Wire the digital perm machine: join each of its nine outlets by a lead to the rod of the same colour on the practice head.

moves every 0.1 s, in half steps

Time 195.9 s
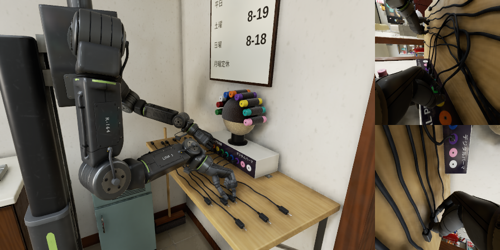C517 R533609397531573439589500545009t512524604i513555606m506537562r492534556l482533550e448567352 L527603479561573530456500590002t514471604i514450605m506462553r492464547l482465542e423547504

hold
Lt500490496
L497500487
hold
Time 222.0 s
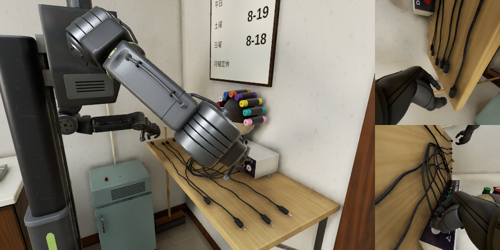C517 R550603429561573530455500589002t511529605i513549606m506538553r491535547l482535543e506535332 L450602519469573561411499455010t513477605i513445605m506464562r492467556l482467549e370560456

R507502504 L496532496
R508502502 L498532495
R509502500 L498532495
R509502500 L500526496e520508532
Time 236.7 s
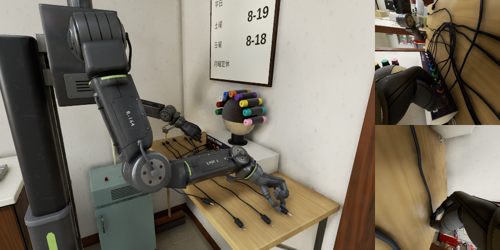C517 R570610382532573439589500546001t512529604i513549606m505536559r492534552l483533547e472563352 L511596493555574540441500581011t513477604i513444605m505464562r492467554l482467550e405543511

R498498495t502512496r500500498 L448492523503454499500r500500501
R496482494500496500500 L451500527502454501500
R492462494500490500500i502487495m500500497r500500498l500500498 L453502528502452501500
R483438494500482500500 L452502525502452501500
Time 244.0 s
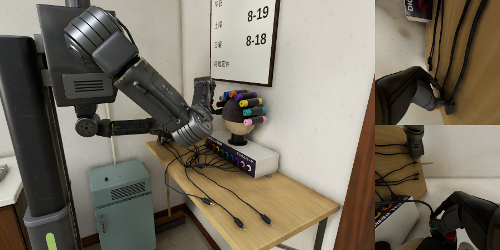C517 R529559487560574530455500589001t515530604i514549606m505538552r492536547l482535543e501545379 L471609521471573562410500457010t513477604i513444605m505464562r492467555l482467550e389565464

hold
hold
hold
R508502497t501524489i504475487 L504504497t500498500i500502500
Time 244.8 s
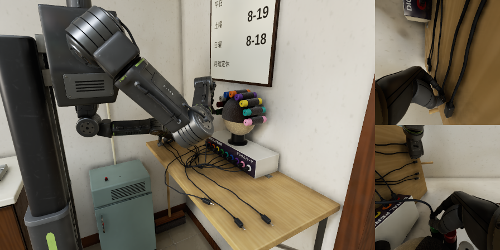C517 R530559487561573530455500590003t515528604i514551606m505538552r492536547l482535543e501546379 L471610521471573562410500457004t513473605i513449606m505464562r492467555l482467550e389565464

R454484462t500498500i500501500 Lt500499500i500503500
R438480431501504498500t500495500i500503499m500500502r500499501l500499501e497508483 Lt501495498i501505498m500500499l500500499
R437484406500508500500t499496500i499503499m500499505r500500503l501498502e503506459 Lt501490496i501509496m500500498r500499498l500500498
R457502385500512500500t498497500i499503499m500499507r500499504l500499504 Lt502487496i502511496m500500497r500500497l501500498
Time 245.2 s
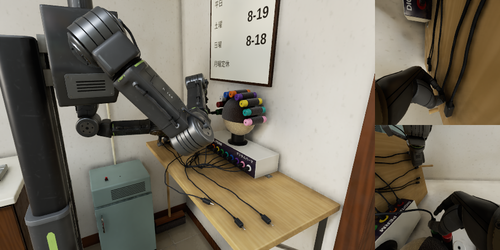C517 R521556478562573529457500590008t515525604i514554605m505537554r492536548l482534544e500549370 L471610521471573562410500457002t513472604i513450605m505464562r492467555l482467549e388565463

R480518374499518502500i499501500m500499506r500497504l500499503 L500498496t501488496l501500498
R498530369500522500500m500499503r500498505 L500482496500506500500m500500497r500500498l501499498
R503534368500524500500m500500502l500500501 L500460496500510500500i502511496r500500498l501500498e500496545
R506536367500524500500m500500502l500500501 L500436491500518500500m500500497r500500498l500500498e489490553
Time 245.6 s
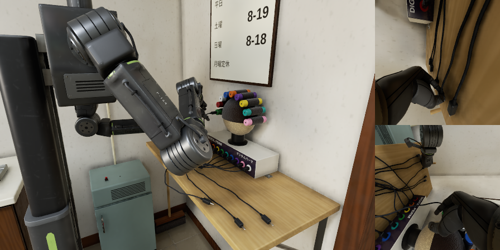C517 R519559456565573522468500595009t513524604i513556605m505536560r492534554l482533547e495551350 L471607521472573562409500459001t513471604i513450605m506463558r492466552l483467547e387565465

R507536365500524500500r500500502 L503422486500526500500
R508538363499524502500l500500501e458500419 L511424474502534501500m500500497r500500498l500500498
R508538363499526502500m500501501l501500501e451496422 L520434461502540501500
R507542365498528499500l501500501 L527448451502544501500
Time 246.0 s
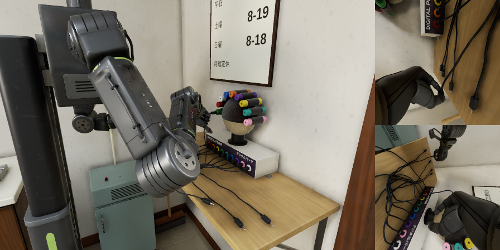C517 R519565433567573513481499598010t513524604i513556605m505536562r492534555l482533548e486549328 L473593518484573566403500477001t513471604i514450605m506463555r492467549l482467545e382562471

R505546369498532499500l500500501 L528460447499544502500m500500498r500499498l500499499
R497554385498538499500l500500502 L530466448499544502500
R491560406498544499500 L531468446500544500500
R485562428498548499500 L531468446500546500500t502490497m500499499r500499499l500499499
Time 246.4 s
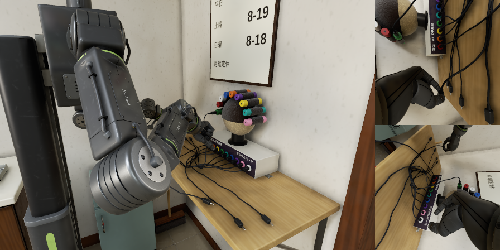C517 R519573413568573499502500600010t513524604i513556605m505537562r492534556l482533550e474545313 L479586510502573568400499504001t512471604i514450605m506463554r492466548l482466544e380559479

R482562442500550500500 L531468446500546500500
R481562448500550500500 L531468446500544500500
R480562450500548500500 L531466446500544500500
R480564450498548499500 L532466444500544500500r499499500
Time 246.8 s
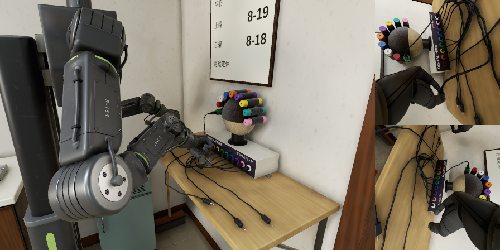C517 R516583404565574480530500595010t513524604i513555605m505537562r492534556l482533550e458551314 L486580501520573565405500530002t513471604i514450605m506462553r492465547l482465543e381556487

R480564450498548499500 L534466441500546500500
R482564451498548499500 L538466427500544500500
R484564456500544500500 L544466412498544499500
R487566467500530500500 L549466397498540499500
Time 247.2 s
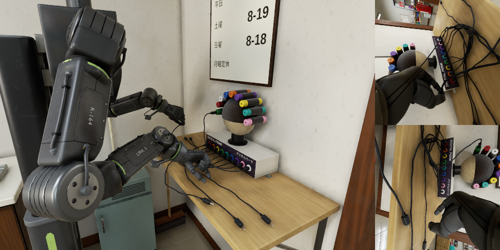C517 R513593396556573462556500583010t513524604i513555605m505537562r492534556l482533550e444555320 L493573489537573558416500555002t513471604i514450605m506462553r491464547l482465543e387554495

R493562479500516500500 L551468389499536502500
R497544487 L551468384499534502500
L551468383500534500500
L551468383500534500500
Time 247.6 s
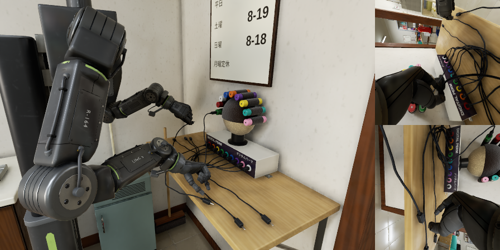C517 R512601394553573458561500579010t513524604i513555605m505537562r492534556l482533550e441556322 L502567470548573548430500571002t513471604i514450605m506462553r491464547l482465543e402557492

L552470385500534500500
L561472390500532500500
R498504495 L571476397500528500500
L583480405500524500500
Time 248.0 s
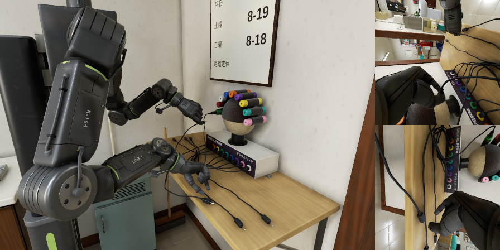C517 R512601394554573458561500579010t513524604i513555605m505537562r492534556l482533550e441556322 L513561452557573539444499583002t513471604i514450605m506462553r491464547l482465543e420558487

L594484415497520501500
L603488426498516499500e604456498
L609492442498514499500e605436518
L604498471e588436526
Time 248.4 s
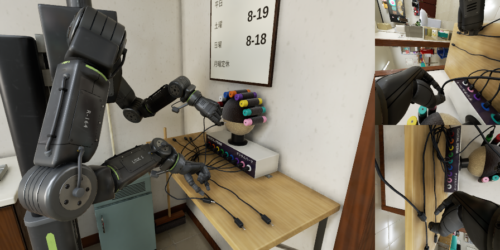C517 R512601394553573458561500579010t513524604i513555605m505537562r492534556l482533550e441556322 L531559438560573532454499589002t513471604i514450605m506462553r491464547l482465543e440553482

L591504496
L570506508t503489496
L549506509
R496502494501502498500 L528504503
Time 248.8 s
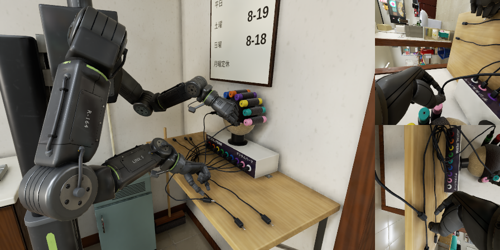C517 R512601394553573458561500579010t513524604i513555605m505537562r492534556l482533550e441556322 L545559439561573531455500589002t514471604i514450605m506462553r491464547l482465543e449546482

L512502499
R498504495
hold
R500504496500500500500
hold
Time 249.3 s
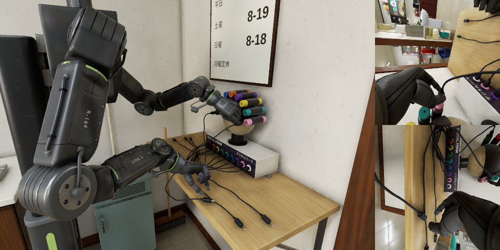C517 R512601394554573458562500579010t513524604i513555605m505537562r492534556l482533550e440556323 L547559439561573531455500589002t514471604i514450605m506462553r491464547l482465543e450545481

hold
L496504494
hold
Lt500489497
hold
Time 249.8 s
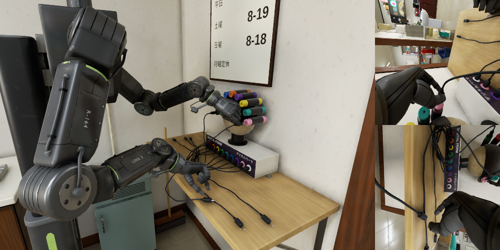C517 R512601394554573458562500579010t513524604i513555605m505537562r492534556l482533550e440556323 L546560439561573531455500589002t514471604i514450605m506462553r491464547l482465543e450546481

hold
hold
hold
L499502497
L503502499
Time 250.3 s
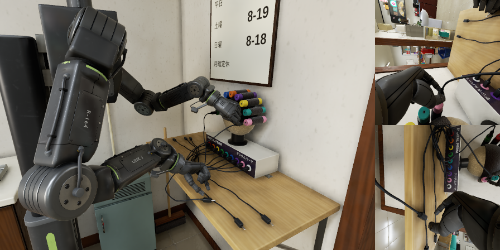C517 R512601394554573458562500579010t513524604i513555605m505537562r492534556l482533550e440556323 L547560439561573531455500589002t513471604i514450605m506462553r491464547l482465543e450545481

L507502499
L509502500
L507502499
L507502499t502489496
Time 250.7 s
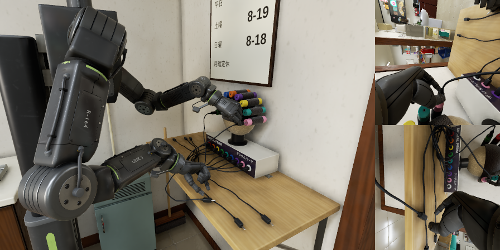C517 R512601394554573458562500579010t513524604i513555605m505537562r492534556l482533550e440556323 L548559440561573531455500589002t513471604i514451605m506462553r491464547l482465543e451545481

L507502499
hold
L505504498
hold
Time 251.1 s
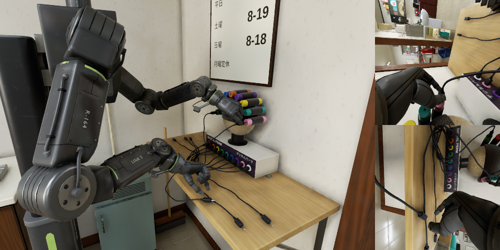C517 R512601394554573458562500579010t513524604i513555605m505537562r492534556l482533550e440556323 L549559440561573530455500589002t514471604i514451605m506462553r491464547l482465543e452544481

hold
hold
L504502500t501481493i503518492m500500501
L507502504t502471486i505528485
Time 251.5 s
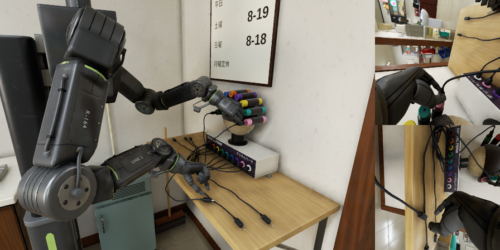C517 R512601394554573458562500579010t513524604i513555605m505537562r492534556l482533550e440556323 L549559440561573530455500589002t515471604i514451605m506462553r491464547l482465543e452544481

L511504505t503469484i506529483
L513504506t503469484
L513504506i506529483m500500499
L513504509t502470484
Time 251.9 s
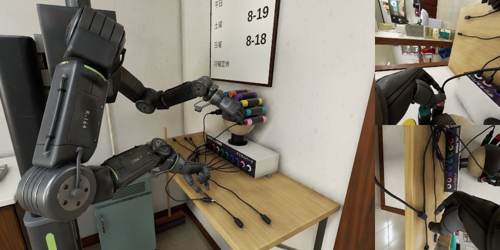C517 R512601394554573458562500579010t513524604i513555605m505537562r492534556l482533550e440556323 L550559441561573530455501589001t515470604i514451605m506462554r491464547l482465543e452543482

L515506510502500501500
L517508511
L517508511
hold
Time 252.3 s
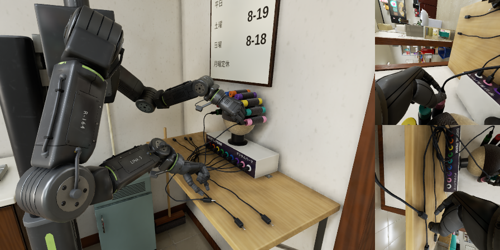C517 R512601393554573458562500579010t513524604i513555605m505537562r492534556l482533550e441556323 L551559442561573530456500590000t516470604i514451605m506462553r491464547l482465543e453542482

hold
hold
L504506500t500477489i504523488
L499504497t500492497i501509497
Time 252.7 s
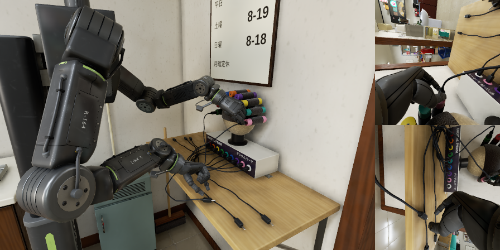C517 R512601394554573458562500579010t513524604i513555605m505537562r492534556l482533550e441556323 L551559442561573530456500590001t517470604i514451605m506462553r491464547l482465543e453542482

L498504495t500501500i500499500
L492502494t500501500i500499500
L473496487t500502500i500499500
L446486482t500502500i500499500
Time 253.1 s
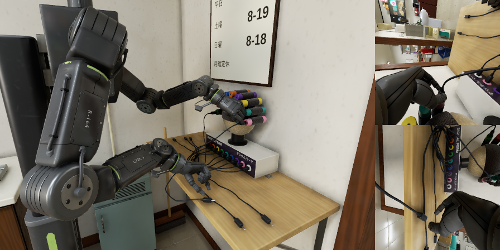C517 R513601394554573458562500579010t513524604i513555605m505537562r492534556l482533550e441556323 L550559442561573530455500589004t517472604i513447606m506462553r491464547l482465543e452543482

L415482487500498500500t500503500i500499500
L396484502500494500500t500503500i500499499m500500501
L395498535502488501500t498503501i500499500m500501504r500501504l500501503
L405514565502482501500t497502501i499499500m500500505r500501503
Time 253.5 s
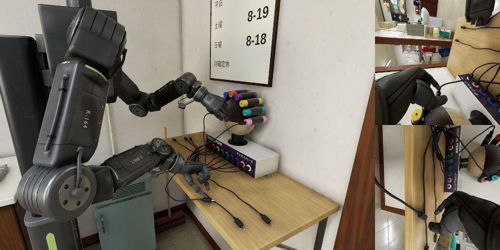C517 R512601394554573458562500579010t513524604i513555605m505537562r492534556l482533550e440556322 L532556445560573533451501587008t516475604i514446605m506463555r491465549l482466544e443548487

L415526585502480501500m500500505r501502504l501502505
L421530592502478501500r500501504
L423530593502478501500t499501500l500500502
L423530593502478501500t499501500m499500502r500499503l500500502
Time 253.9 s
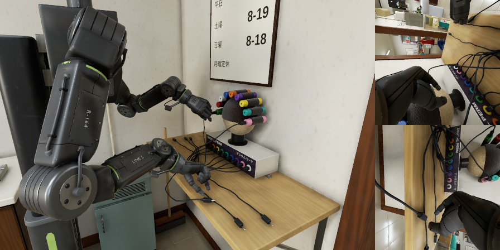C517 R512601394554573458562500579010t513524604i513555605m505537562r492534556l482533550e440556323 L519561462555573541440501580009t514476605i513445605m506463559r491466553l482467548e425551497

L422530595502478501500r500500502
L422530595501478503500
L422530595501478503500m500500502
L424532594502478501500
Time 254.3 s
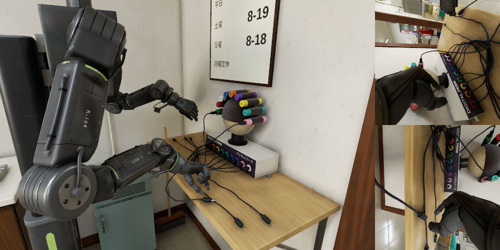C517 R512601394554573458562500579010t513524604i513555605m505537562r492534556l482533550e440556322 L505566480548574547430501571010t513477605i513445605m505463561r492466555l482467550e406548506

L426534595502476501500
L433536594502472501500m500500501e408458528
L455542587502466501500e437478509
L477548578502460501500
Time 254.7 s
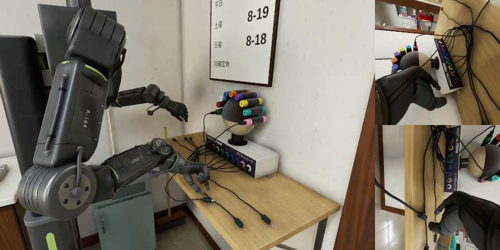C517 R512601394554573458562500579010t513524604i513555605m505537562r492534556l482533550e440556322 L494572498539573555418501557010t513477605i513445605m505463562r492466555l482467550e389543509

L497552570502456501500
L507552562502454501500
L514552558502454501500
L515552556502454501500
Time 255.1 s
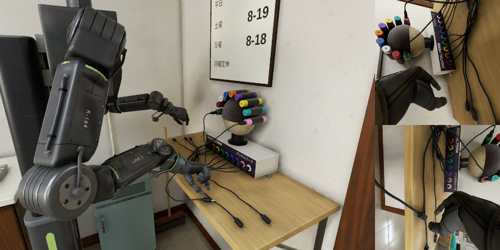C517 R512601394554573458562500579010t513524604i513555605m505537562r492534556l482533550e441556322 L495581510522573564406500533010t513477605i513445605m505463562r492466555l482467550e389549503

L515552556502454501500
L515552556502454501500
L515550559502454501500
L518552558500456500500
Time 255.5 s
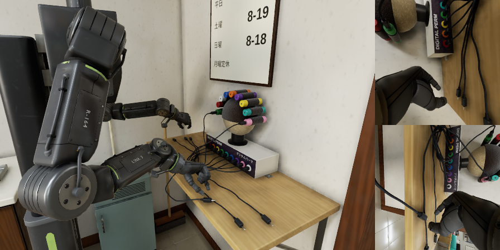C517 R512601394554573458562500579010t513524604i513555605m505537562r492534556l482533550e440556322 L497590522503573568400500505010t513477605i513445605m505463562r492466555l482467550e395556495

L524556559500458500500
L531560554500464500500
L538556541502476501500
L538546523
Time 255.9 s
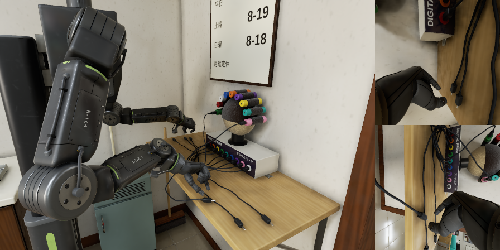C517 R512601394554573458562500579010t513524604i513555605m505537562r492534556l482533550e440556322 L502600532490573567401500485010t513477605i513445605m505463562r492466555l482467550e406559489

L528528507
hold
hold
hold
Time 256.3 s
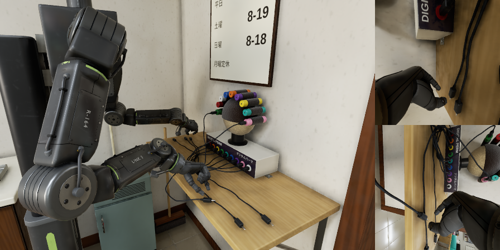C517 R512601394554573458562500579010t513524604i513555605m505537562r492534556l482533550e440556322 L504602533489573568401500485010t513477605i513445605m505463562r492466555l482467550e410559488

hold
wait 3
L499498497
hold
hold
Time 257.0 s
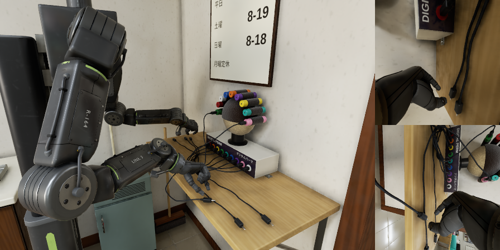C517 R512601394554573458562500579010t513524604i513555605m505537562r492534556l482533550e440556322 L504602533489573568401500485010t513477605i513445605m505463562r492466555l482467550e410559488

hold
L498510495500498500500
L496520494500496500500
L496528494
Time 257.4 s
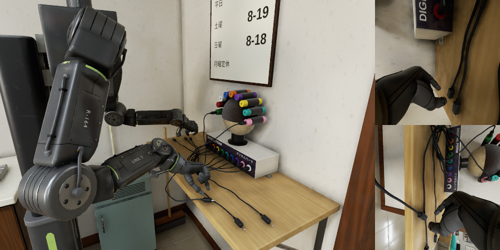C517 R512601394554573458562500579010t513524604i513555605m505537562r492534556l482533550e440556322 L504604533488573567401500483010t513477605i513445605m505463562r492466555l482467550e411560488

L496532494
L496530494
L498524495
L497516496
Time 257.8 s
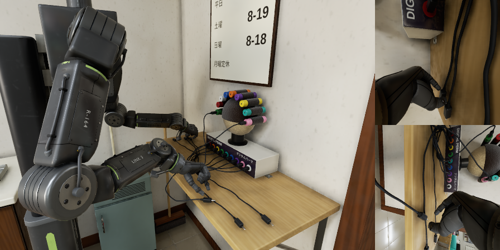C517 R512601394554573458562500579010t513524604i513555605m505537562r492534556l482533550e440556322 L504609533488573567401500483010t513477605i513445605m505463562r492466555l482467550e412560486

L498506495500500500500
hold
L498500495
hold
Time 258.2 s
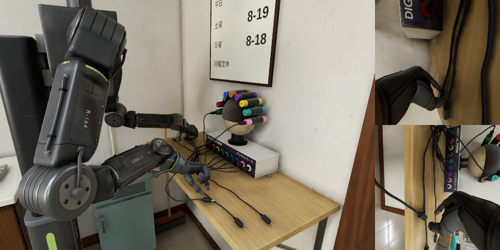C517 R512601394554573458562500579010t513524604i513555605m505537562r492534556l482533550e440556322 L504609533488573567402500483010t513477605i513445605m505463562r492466555l482467550e412560486

Lt499496500i500502500
L499502497t499494500i500504500
L497504496t500494500i501505500
Lt500494500i500505500
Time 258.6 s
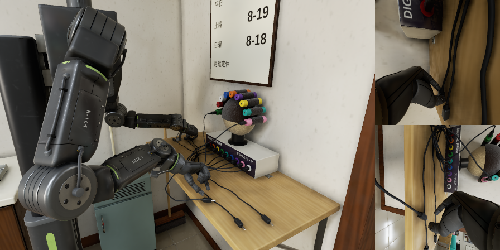C517 R512601394554573458562500579010t513524604i513555605m505537562r492534556l482533550e440556322 L504610533488573567401500483003t512472605i513448606m505463562r492466555l482467550e412560486

Lt500499500i500502500
Lt501495498i501505498
Lt502490496i502510496m500500498r500500498l500500498
Lt502488496i502512496m500500497l501500498
Lr500500497
Lm500500497l501499498
L498496495r500500498
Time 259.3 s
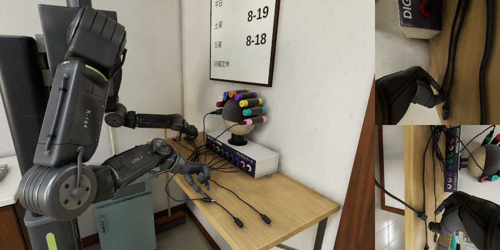C517 R512601394554573458562500579010t513524604i513555605m505537562r492534556l482533550e440556322 L504610533488573567402500483001t513471604i513450605m505463559r492466552l482467547e412560486

L489482490500502500500m500500497r500500498l500500498
L478464485500506500500
L466442479500512500500m500500497r500500498l500500498
L457426470502520501500
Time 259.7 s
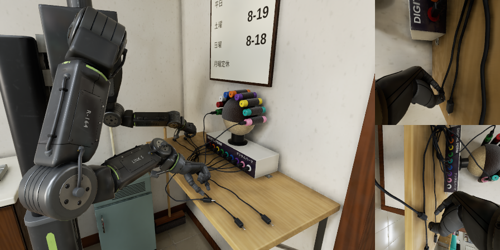C517 R512601394554573458562500579010t513524604i513555605m505537562r492534556l482533550e440556322 L501604531490573567401500486002t513471604i513450605m505463556r492466550l482467545e407560487

L456418454502528501500m500500498r500499498l500499498
L462418437502536501500e443464557
L474426427500540500500m500499498r500499498
L481436421500544500500
